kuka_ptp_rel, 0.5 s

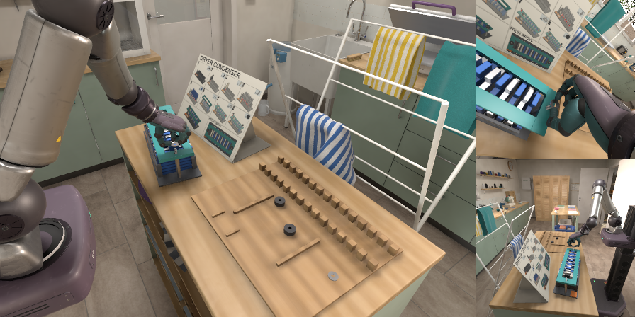R joints -7 34 51 116 -84 54 115, 416 284 133, 0 0 -100, 100 -7 0, 9, tips 18 30 107, 18 62 108, 6 45 64, -10 42 58, -22 41 52. Torso joints 792. Base. Camera 257 -480 639, 35 72 -59, 90 -44 0

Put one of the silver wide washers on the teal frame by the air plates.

PTP_REL {A1 -1.01, A2 1.41, A3 -1.23, A4 0.21, A5 -1.98, A6 -0.14, A7 1.96}
GRIP(0.0)
